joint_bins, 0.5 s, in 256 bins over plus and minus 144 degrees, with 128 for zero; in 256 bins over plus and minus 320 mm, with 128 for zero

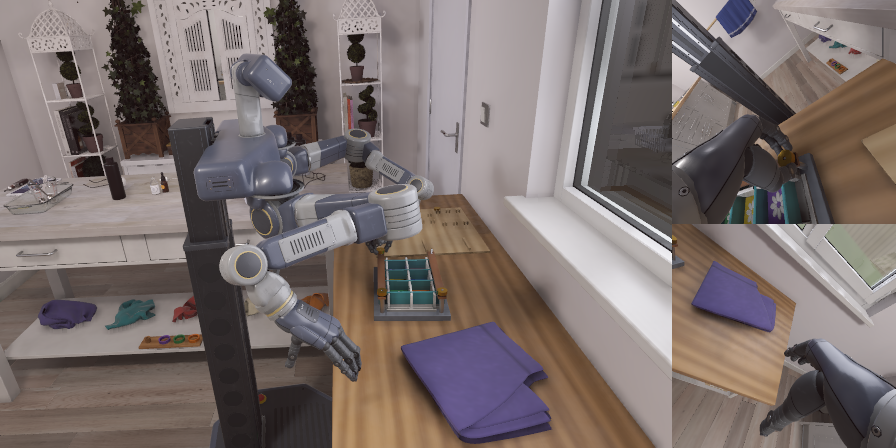R joints 45 101 90 111 -75 -114 -135, 140 -526 202, 0 0 -100, 96 -27 0, 96, tips 15 -12 123, 21 106 124, 4 106 125, -13 107 122, -28 104 102. L joints 21 90 -107 76 125 -99 -130, 387 109 93, -4 0 -100, 100 -4 -4, 17, tips 17 -31 124, 24 -63 125, 5 -64 125, -10 -40 62, -21 -40 56. Torso joints 535. Base. Camera 113 -1178 755, 10 91 -40, 99 -13 -5

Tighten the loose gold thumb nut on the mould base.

128 128 128 128 128 128 128 255 128 128 128 128 128 128 128 128 128 128 128 128 128 128 128 118 131 124 134 113 121 99 6 127 131 130 128 126 129 128 127 129 128 128 127 128 128 126 128 128 128 128
